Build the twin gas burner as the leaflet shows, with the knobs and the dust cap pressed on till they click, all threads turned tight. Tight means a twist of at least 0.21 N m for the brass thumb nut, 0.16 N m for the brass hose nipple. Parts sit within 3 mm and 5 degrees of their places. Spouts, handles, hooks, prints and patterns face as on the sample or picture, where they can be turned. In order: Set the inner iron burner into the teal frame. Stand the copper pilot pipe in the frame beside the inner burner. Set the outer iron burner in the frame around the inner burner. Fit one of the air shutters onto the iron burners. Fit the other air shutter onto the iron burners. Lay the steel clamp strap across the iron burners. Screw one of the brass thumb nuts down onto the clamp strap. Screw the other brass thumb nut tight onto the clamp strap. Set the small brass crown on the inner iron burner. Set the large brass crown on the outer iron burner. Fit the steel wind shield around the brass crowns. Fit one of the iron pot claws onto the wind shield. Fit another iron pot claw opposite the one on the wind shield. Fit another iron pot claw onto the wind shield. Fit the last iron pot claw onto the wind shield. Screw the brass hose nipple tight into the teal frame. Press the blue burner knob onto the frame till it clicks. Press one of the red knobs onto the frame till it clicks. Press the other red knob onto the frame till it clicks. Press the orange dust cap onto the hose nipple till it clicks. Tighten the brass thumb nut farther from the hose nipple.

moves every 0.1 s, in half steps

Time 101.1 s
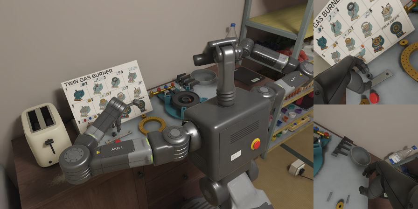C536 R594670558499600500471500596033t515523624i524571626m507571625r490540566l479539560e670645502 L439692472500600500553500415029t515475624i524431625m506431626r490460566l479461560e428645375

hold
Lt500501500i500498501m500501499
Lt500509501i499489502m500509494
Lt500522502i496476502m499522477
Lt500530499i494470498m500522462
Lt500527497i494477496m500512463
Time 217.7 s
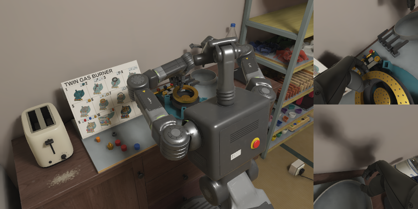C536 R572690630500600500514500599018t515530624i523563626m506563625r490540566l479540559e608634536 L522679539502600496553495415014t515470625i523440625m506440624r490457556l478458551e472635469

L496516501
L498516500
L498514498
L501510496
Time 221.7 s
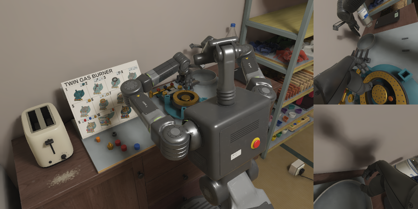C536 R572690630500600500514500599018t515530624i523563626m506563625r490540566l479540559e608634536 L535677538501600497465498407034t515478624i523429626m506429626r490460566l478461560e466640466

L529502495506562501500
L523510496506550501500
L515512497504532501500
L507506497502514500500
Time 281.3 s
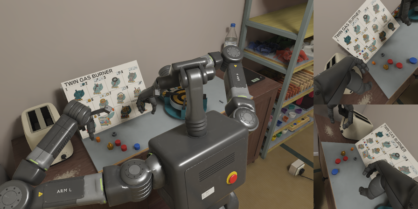C536 R479669472500600500406500535037t515521625i524573626m506573626r490540566l478539559e575618495 L422665433500600500529500404033t515477624i523429626m506429626r490460566l478461560e396642342

R427524467 L498410467
R415528461e398496490 L496414442
R414528459 L494434420
R412528458 L493458399
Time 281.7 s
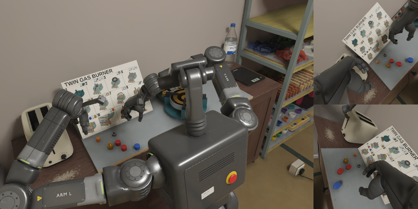C536 R462675465500600500406500535038t515520625i524573626m506574626r490540566l478539559e555617493 L421649423500600500529500404033t515477624i523429626m506429626r490460566l478461560e398639337

R412528460 L493478391
R412526460500498502500 L491492389
R414528461e409518466 L491496389
R419534464e417518463 L491498389
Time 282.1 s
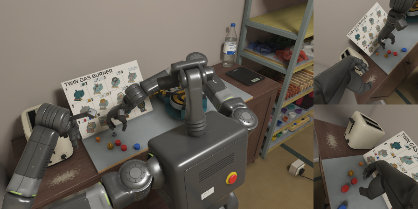C536 R443681456501600500406501534038t515520625i524573626m506574626r490540566l478539559e535621487 L419647400500600500529500404033t515477624i523429626m506429626r490460566l478461560e407644316

R428542469 L493498389
R457542480 L493498391e567546420
R483538491 L492496395e564546436
R498522500 L494496416
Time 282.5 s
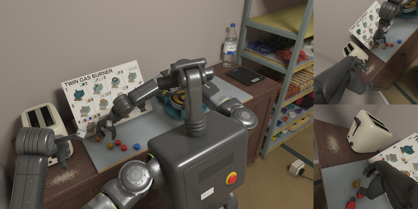C536 R433690452500600500406500534038t515520625i524573626m506574626r490540566l478539559e524626482 L417647377500600501529501404033t515477624i523429626m506429626r490460566l478461560e421654300

L498498443
L499498471
hold
R502498500
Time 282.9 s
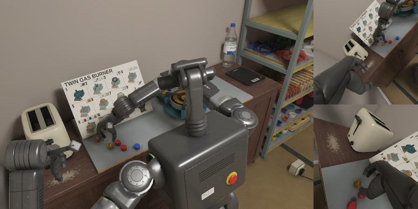C536 R433691452500600500406500534038t515520625i524573626m506574626r490540566l478539559e524627482 L416647369500600500529500404033t515477624i523429626m506429626r490460566l478461560e426657296

hold
hold
hold
L502498500
R500498502
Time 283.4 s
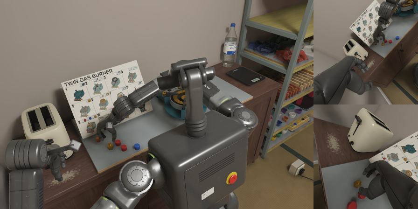C536 R433691452500600500406500534038t515520625i524573626m506574626r490540566l478539559e524627482 L416647369500600500529500404033t515477624i523429626m506429626r490460566l478461560e426657296

hold
hold
hold
R502514498
R502532498500502500500e493534505
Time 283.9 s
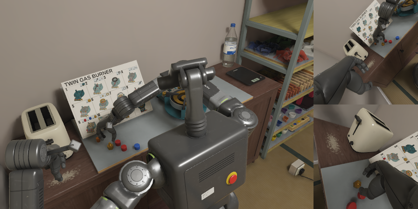C536 R432692452500600500406500534038t515520625i524573626m506574626r490540566l478539559e524627482 L416647369500600500529500404033t515477624i523429626m506429626r490460566l478461560e426657296

R502542500e491550507
R502544502500502500500t500504500i500495500m500496500e493546505
R502538502t500506500i500493500m500491500e492536501
R502532498t500506500i500493500m500494500e497536504
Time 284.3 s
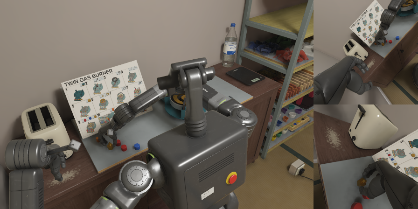C536 R432701452500600500407500536030t515524625i524569626m506569626r490540566l478539559e523636484 L416647369500600500529500404033t515477624i523429626m506429626r490460566l478461560e426657296

R502518498t500505500i500494500m500494500e499532504
R502506500t500505500m500496500e500524502
Rt501504499i500496499m500497499
Rt501512496i499493497m500495497r500500498l501500499
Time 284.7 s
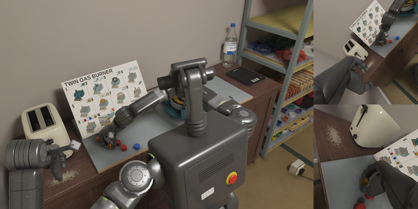C536 R432703452500600500407500536022t515527625i524564626m506565626r490540566l478539559e523641484 L416647369500600500529500404033t515477624i523429626m506429626r490460566l478461560e426657296

Rt502519494i498490497m500492496r500500497l501500497
R502496500t502520493i498491497m500491496r500500497
R502482500t501520494i498490497m500490496r500500497l501500497
R502468500r500500497
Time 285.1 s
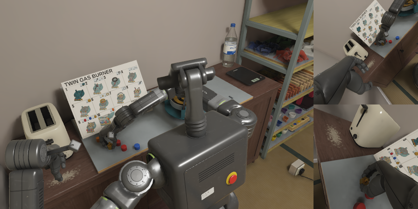C536 R432703452500600500407500536019t516529624i523563625m506564625r490540563l479539556e523641484 L416647369500600500529500404033t515477624i523429626m506429626r490460566l478461560e426657296

R502462500r500500497l500500498
R502464500r500500497l500500498
R502476500
R502488502r500501497l500501498
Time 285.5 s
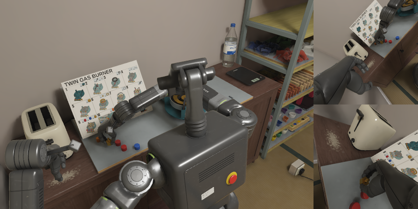C536 R432696452500600500407500536019t516529624i523563625m506564625r490540559l479539553e523638484 L416647369500600500529500404033t515477624i523429626m506429626r490460566l478461560e426657296

hold
R502498500
hold
Rt500519494i499490497r500501499l500501499
R502494500
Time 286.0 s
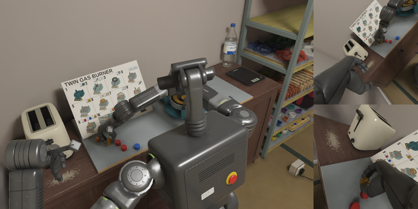C536 R432696452500600500407500536019t516529624i524562625m506564625r490541557l478541551e523638485 L416647369500600500529500404033t515477624i523429626m506429626r490460566l478461560e426657296

R502476500
R502454502i498491497r499501499l500501500
R507422507e509456497
R512402514e516444499
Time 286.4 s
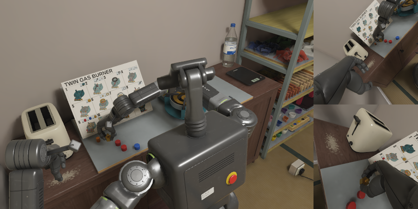C536 R433687452500600500407500536018t515529624i524562625m506564625r490542556l478542551e525633485 L416647369500600500529500404033t515477624i523429626m506429626r490460566l478461560e426657296

R521394528
R533400546500502500500
R544416564
R553436580500502500500
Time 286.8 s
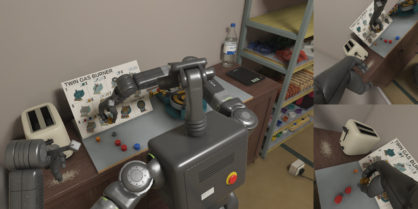C536 R438667461500600500407500536018t515529624i524562625m506564625r489542556l478542551e533624488 L416647369500600500529500404033t515477624i523429626m506429626r490460566l478461560e426657296

R559460590500504500500e570488529
R562476596
R563490594500502500500
R562498596500502500500
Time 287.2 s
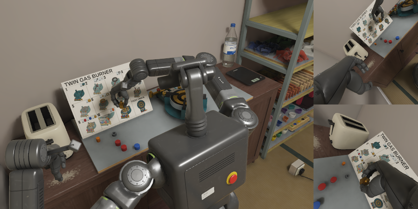C536 R450662480499600500408500538018t515529624i524562625m506564625r489542556l478542551e549624494 L416647369500600500529500404033t515477624i523429626m506429626r490460566l478461560e426657296

R564498599500504498500
R564498597e564514515
R564498597500504500500e565512511
R562498596e561514509
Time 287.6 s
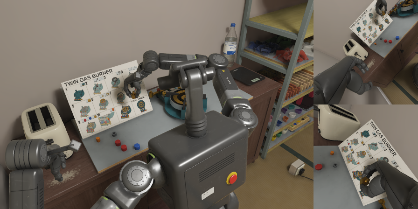C536 R463662500500600500409500540018t515529624i524562625m506564625r489542556l478542551e563628498 L416647369500600500529500404033t515477624i523429626m506429626r490460566l478461560e426657296

R564496599500504500500e556514506
R564500597
R563498594502504500500
R562498596
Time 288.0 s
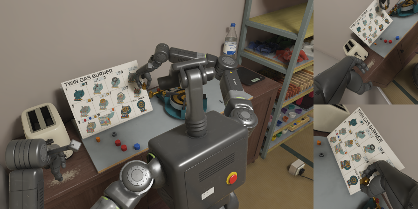C536 R476662521500600500409500542018t515529624i524562625m506564625r489542556l478542551e574632499 L416647369500600500529500404033t515477624i523429626m506429626r490460566l478461560e426657296

R564498597500502500500
R560498596500504500500e520506500
R538498598
R506502594502504500500
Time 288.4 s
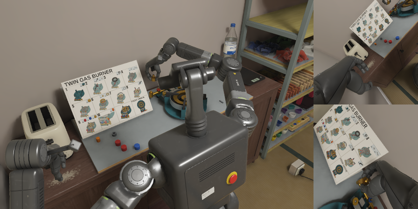C536 R487662541500600500410500545018t515529624i524562625m506564625r489542556l478542551e577634499 L416647369500600500529500404033t515477624i523429626m506429626r490460566l478461560e426657296

R471526572500504500500
R453554547500506500500
R464584522
R484598507e495542503
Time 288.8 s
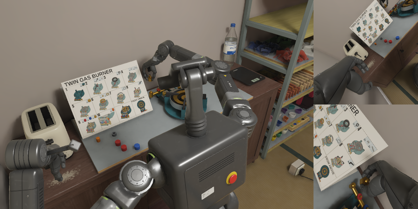C536 R480672552500600499412500547018t515530624i524562625m506564625r489542556l478542551e565639500 L416647369500600500529500404033t515477624i523429626m506429626r490460566l478461560e426657296

R500586500502500500500e510536504
R505560497e512526502
R503532496
hold
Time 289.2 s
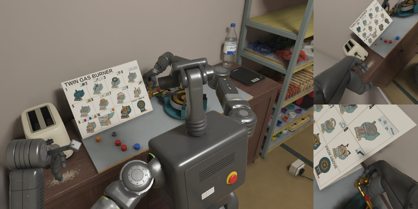C536 R480686552500600500412500547018t515529624i524562625m506564625r489542556l478542551e567644500 L416647369500600500529500404033t515477624i523429626m506429626r490460566l478461560e426657296

hold
hold
hold
R502504500
R502512498
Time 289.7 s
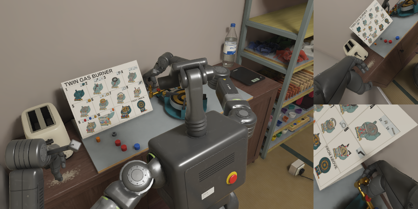C536 R480687552500600500412500547018t515529624i524562625m506564625r489542556l478542551e567645500 L416647369500600500529500404033t515477624i523429626m506429626r490460566l478461560e426657296

R504516499
R504514499
R502508500
R502502500
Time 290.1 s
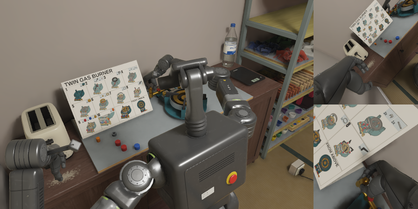C536 R480690552500600500412500547018t515529624i524562625m506564625r489542556l478542551e568646501 L416647369500600500529500404033t515477624i523429626m506429626r490460566l478461560e426657296

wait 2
R502500502
R502500502500504500500
R502500502500528500500
R502500502500556500500t500515495i499494498m500492497
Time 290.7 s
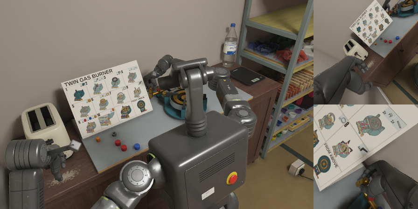C536 R480690552500600500415500553018t515529624i524562625m506564625r489542556l478542551e568646501 L416647369500600500529500404033t515477624i523429626m506429626r490460566l478461560e426657296

R502500502500570500500t500505499i500498500m500497500
R502500502500568502500t500499500i500501500m500501500e484476499
R502500502500546502500t500499500i500501500
R502502502498518502500t500499500i500502500m500502500
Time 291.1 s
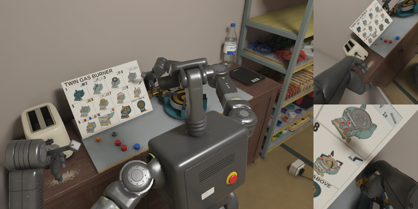C536 R480690553500600500446499584022t514527624i524563625m506566625r489542556l478542551e566641500 L416647369500600500529500404033t515477624i523429626m506429626r490460566l478461560e426657296

R494502511492504509500t501498500i500503500m500502500
R486502522489500518500t501495500i499508500m500505500r500499501l500499501
R484502520488500520500r501497503l500500503
R488502512491500515500r500499506l500499504
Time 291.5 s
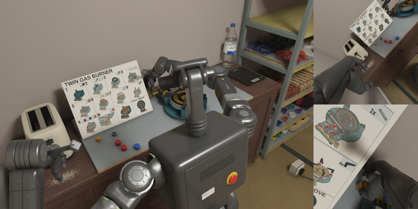C536 R478690555491599494447500585040t514515625i524570625m506570625r490541557l478542552e565644500 L416647369500600500529500404033t515477624i523429626m506429626r490460566l478461560e426657296

R486500508496500510500r500499505l501498506
R488500508t501509499
R490500510t501512499r500500502l500500502
R491500515t500513499r500500502l500500502
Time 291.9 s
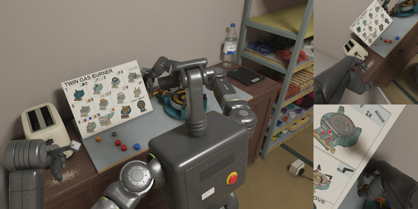C536 R475691556487599492447500585042t517514625i523571625m506571625r490540563l478540558e563645500 L416647369500600500529500404033t515477624i523429626m506429626r490460566l478461560e426657296

R495498517t499514498r500500502
R501498518t496514498r500500502
R505498517r500500502l501499501
R509500518t493507499
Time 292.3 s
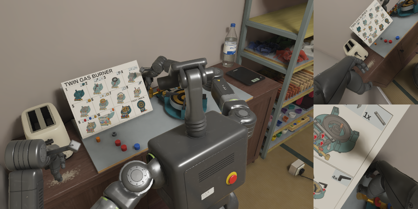C536 R473690558486599492447500585028t520528623i523571625m506571625r490540565l478539560e560645500 L416647369500600500529500404033t515477624i523429626m506429626r490460566l478461560e426657296

R512500514t492502500
R514500513t491499500
R518500511t490497500
R521502510t489494500
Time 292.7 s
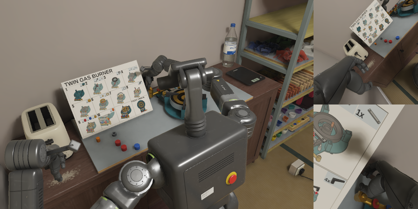C536 R474690560486599492448500585024t519531623i523571625m506571625r490540566l479539560e559646500 L416647369500600500529500404033t515477624i523429626m506429626r490460566l478461560e426657296

R523502506t489492501
R524502500t490489501
R523502494t492487501
R516500491t497486501
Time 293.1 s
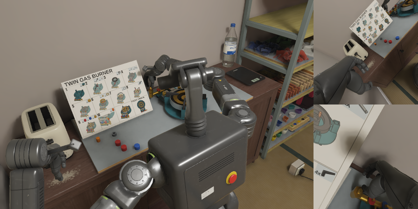C536 R478691562487599492448500585028t508528623i523571625m506571625r490540566l479539560e562646500 L416647370500600500529500404033t515477624i523429626m506429626r490460566l478461560e426657296

R510500488t501487501
R506498487t504490501
R507498485t506493501
R505496485t507496501
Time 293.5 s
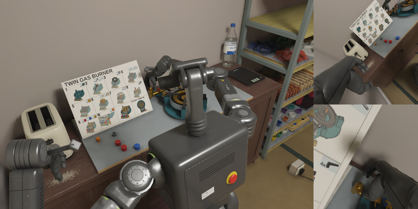C536 R480691560487599492447500585039t507517624i523571625m506571625r490540566l479539560e566646500 L416647369500600500529500404033t515477624i523429626m506429626r490460566l478461560e426657296

R503496484t508499501
R498496486t508501501
R494496487t508503501e502490500
R492496488t508504501
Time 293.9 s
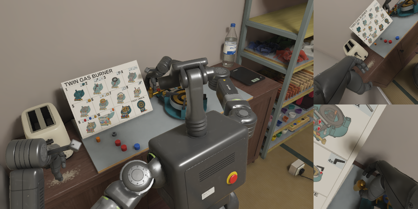C536 R480691557487599492447500585041t512515625i523571625m506571625r490540566l479539560e568645501 L416647369500600500529500404033t515477624i523429626m506429626r490460566l478461560e426657296

R490496490t508506500
R487496492t507508500
R487496496t505509499
R486496500t503510499
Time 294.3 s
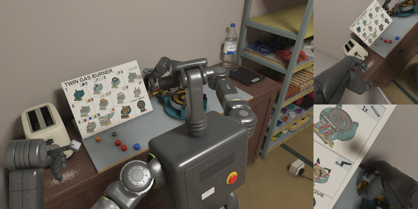C536 R478691555487599492447500585040t518516625i523571625m506571625r490540566l479539560e566645500 L416647369500600500529500404033t515477624i523429626m506429626r490460566l478461560e426657296

R487498504t501511499
R489498506t500511498
R492496511t498510498
R494496513t497509498
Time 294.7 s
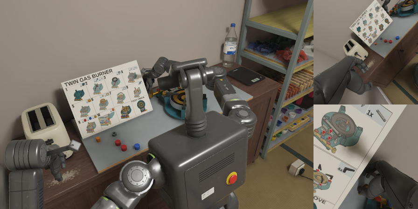C536 R475691556487599492447500585034t521522624i523571625m506571625r490540566l479539560e563645500 L416647369500600500529500404033t515477624i523429626m506429626r490460566l478461560e426657296

R497498516t495507499
R501498516t494506499
R503498517t493504499
R505500515t492501500
